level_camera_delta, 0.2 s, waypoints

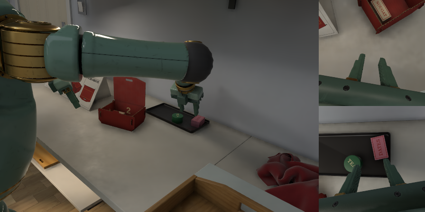R 138 402 907, 22 90 38, 87 0 -50, 50. L -291 384 885, 38 91 17, 37 2 -93, 30. Base. Camera 478, 2 39 92, 100 -6 0

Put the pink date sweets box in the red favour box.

R535508512500502500500 L500500500500500500500 B500500500
